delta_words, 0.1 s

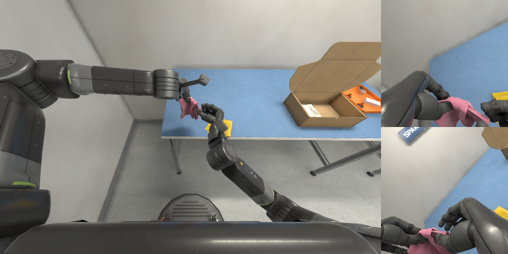R 47 380 373, -64 15 75, 76 0 65, 12, tips 15 34 125, 21 60 126, 4 61 125, -13 59 123, -29 61 110. L -14 376 425, 22 96 16, 5 15 -99, 0, tips 17 -40 125, 23 -53 127, 8 -51 126, -12 -47 122, -28 -48 109. Base. Head 0 52. Camera 1381, 0 81 59, 100 0 0

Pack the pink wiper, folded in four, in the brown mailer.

R right 13 down 11 near 6 ccw 5 open 33t500481500i500519499m500518500r500520499l500517500 L right 0t504456473i495528486m496514493r500500500l500499500 B500500500
